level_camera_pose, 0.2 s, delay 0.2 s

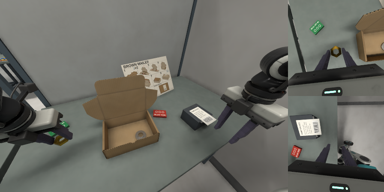R 307 325 210, 0 100 0, 28 0 -96, 50. L -318 346 200, -10 95 29, 95 0 32, 50. Base. Camera 1276, 0 59 81, 100 0 0
R577581303500600500528500404050 L420586300490595529595500532050 B500500500

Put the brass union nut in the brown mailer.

L444586307490596527595500532040
